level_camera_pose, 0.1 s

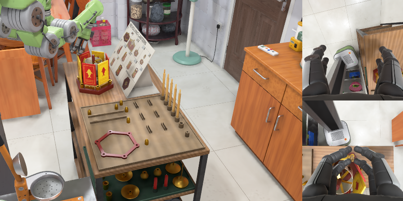R -373 824 1685, -43 89 -14, -35 -2 94, 4, tips 18 -9 147, 18 11 146, -18 10 147, -18 -11 146. L -570 860 1900, 0 100 -1, 99 0 12, 126, tips 18 74 147, 18 -74 147, -18 -74 147, -18 74 147. Base. Camera 1028, 2 56 83, 100 -4 0
R407706671457589486465498594004t500500500i500500500m500500500r500500500 L357715725500600499599500512126t500500500i500500500m500500500r500500500 B500500500

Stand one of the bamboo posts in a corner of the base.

R407706671457589486465498594034t500484500i500514501m500515500r500487500 L357715725500600500599500512126
